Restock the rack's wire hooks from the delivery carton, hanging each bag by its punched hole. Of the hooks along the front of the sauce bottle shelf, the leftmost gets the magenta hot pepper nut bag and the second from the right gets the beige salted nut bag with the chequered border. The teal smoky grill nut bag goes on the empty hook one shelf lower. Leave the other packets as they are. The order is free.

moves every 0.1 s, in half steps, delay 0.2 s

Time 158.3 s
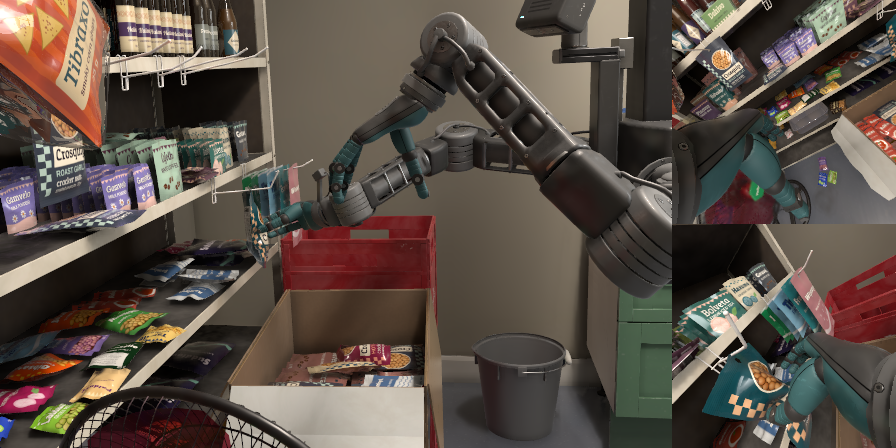C512 R455584652406533496499508600062t515508624i521585626m504586625r487585622e565548685 L512544511500600500600500492096t515512623i521394624m504394625r487393622e583552455

R520502495
R537504492
R553506492501500497500
R561506494500500496500
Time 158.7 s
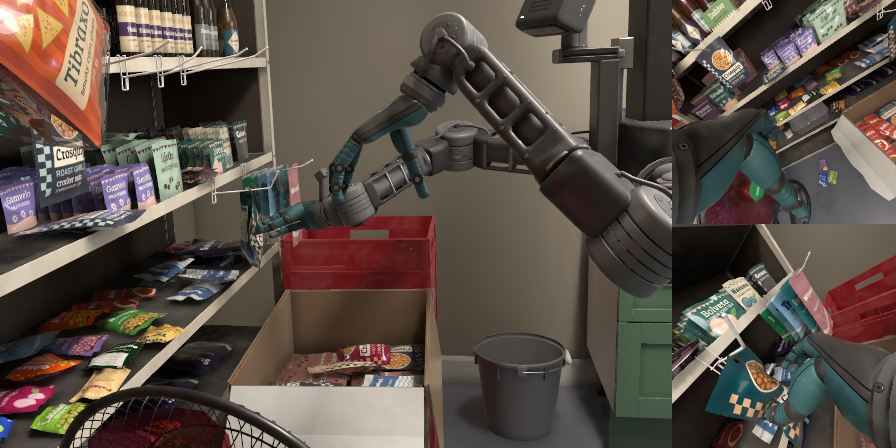C512 R458584651406533496499507600062t515509624i521585626m504586625r487585622e567548687 L512544511500600500600500492096t515512623i521394624m504394625r487393622e583552455

R565504497498500489500e521484529
R566504499497500483500
R566502499496500481500
R566502499496500481500
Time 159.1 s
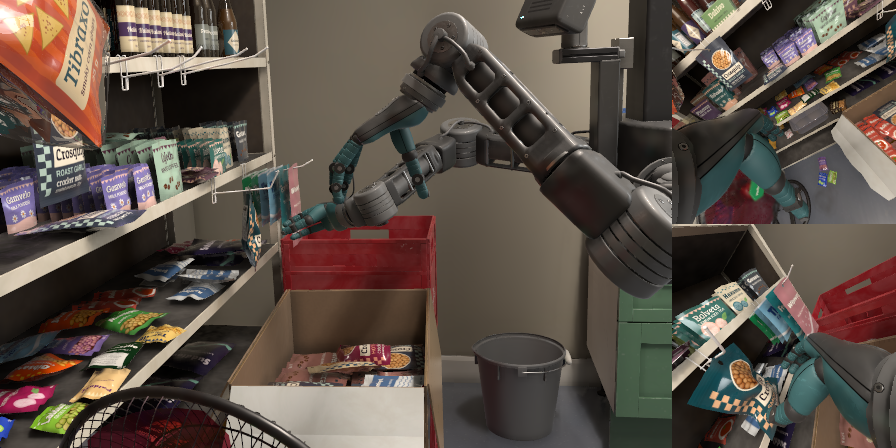C512 R471586650408538496499508600062t515509624i521585626m504586625r487585622e571545693 L512544511500600500600500492096t515512623i521394624m504394625r487393622e582552456

R562502499497500483500
R548502500498500485500
R523500500
R504500500
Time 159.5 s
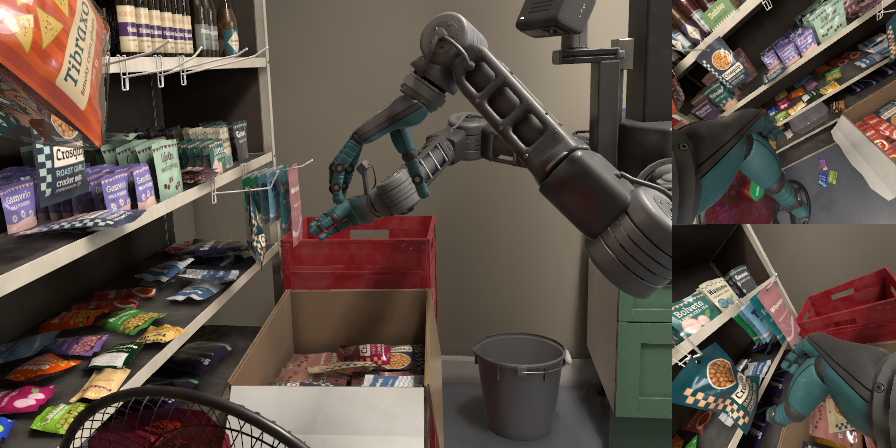C512 R485586649413550495500511599062t515509624i521585626m504586625r487585622e576544699 L512544511500600500600500492096t515512623i521394624m504394625r487393622e582552456

hold
hold
hold
hold
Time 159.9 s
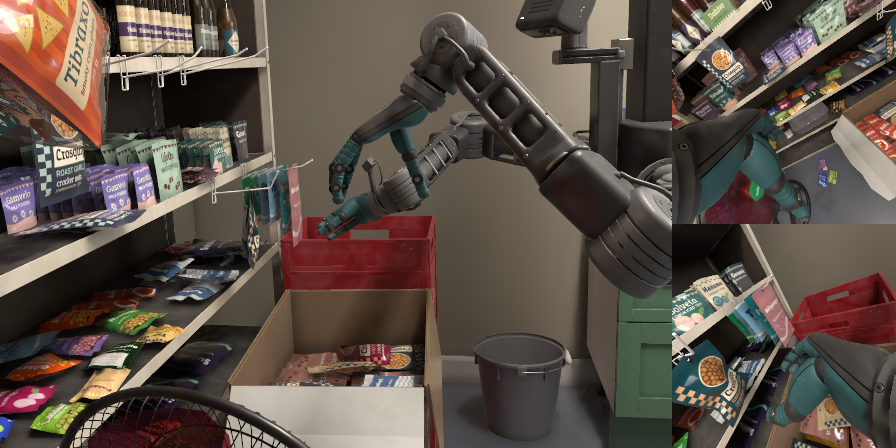C512 R487587649415552495500511599062t515509624i521585626m504586625r487585622e576543699 L512544511500600500600500492096t515512623i521394624m504394625r487393622e582552456

hold
hold
hold
hold
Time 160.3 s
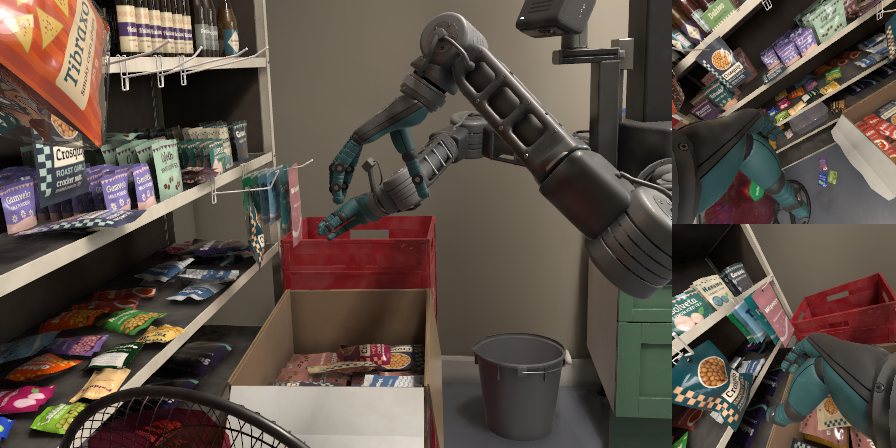C512 R487587649415552495500511599062t515509624i521585626m504586625r487585622e576543699 L512544511500600500600500492096t515512623i521394624m504394625r487393622e582552456

hold
hold
hold
hold
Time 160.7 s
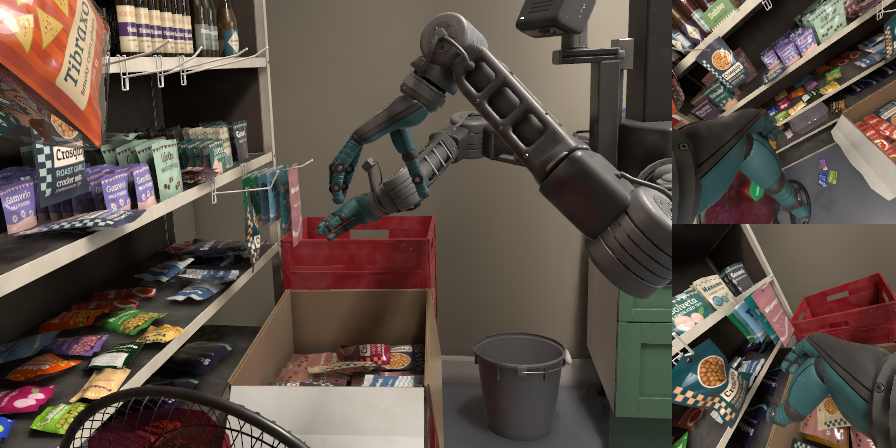C512 R487587649415552495500511599062t515509624i521585626m504586625r487585622e576543699 L512544511500600500600500492096t515512623i521394624m504394625r487393622e582552456

hold
hold
hold
hold
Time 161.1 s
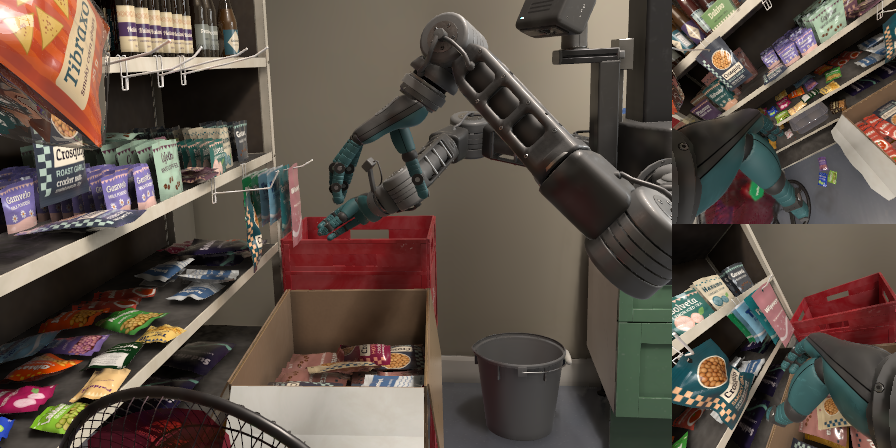C512 R487587649415552495500511599062t515509624i521585626m504586625r487585622e576543699 L512544511500600500600500492096t515512623i521394624m504394625r487393622e582552456

hold
hold
hold
hold
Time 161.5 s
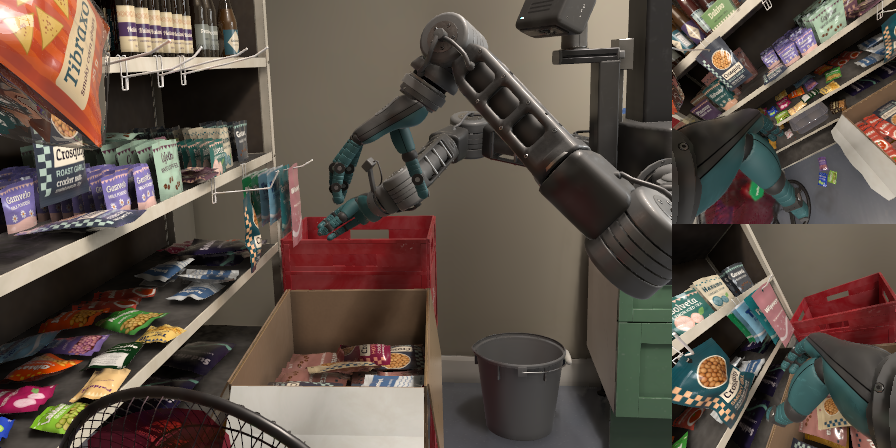C512 R487587649415552495500511599062t515509624i521585626m504586625r487585622e576543699 L512544511500600500600500492096t515512623i521394624m504394625r487393622e582552456

hold
hold
hold
hold
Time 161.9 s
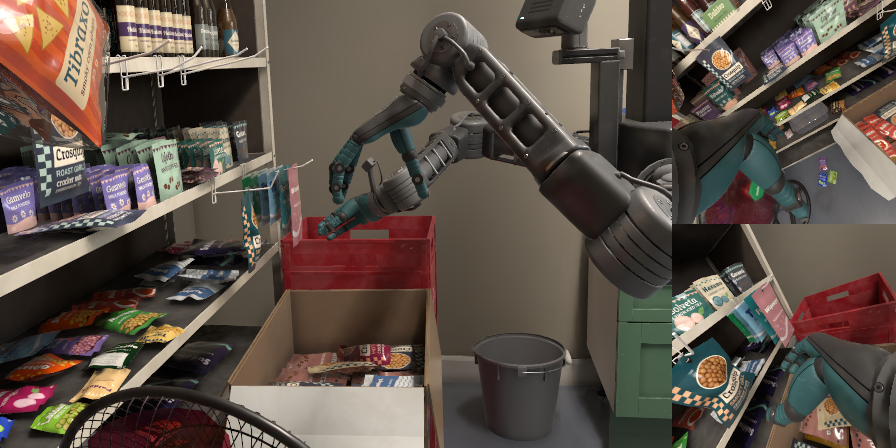C512 R487587649415552495500511599062t515509624i521585626m504586625r487585622e576543699 L512544511500600500600500492096t515512623i521394624m504394625r487393622e582552456

hold
hold
hold
hold
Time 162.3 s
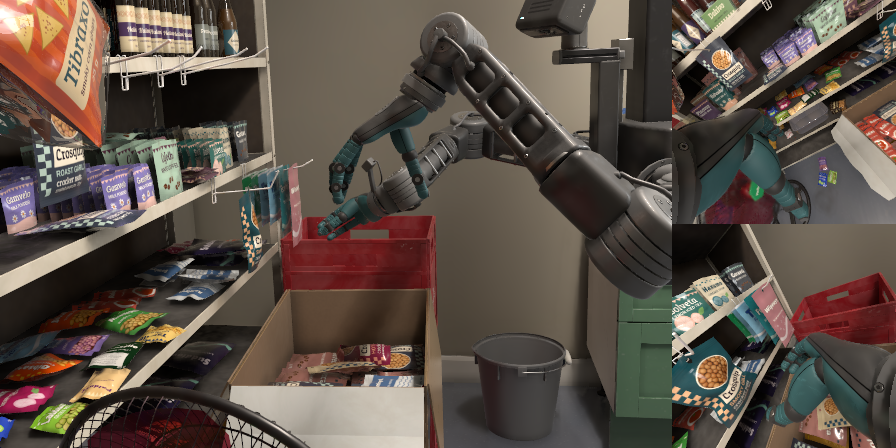C512 R487587649415552495500511599062t515509624i521585626m504586625r487585622e576543699 L512544511500600500600500492096t515512623i521394624m504394625r487393622e582552456

hold
hold
hold
hold
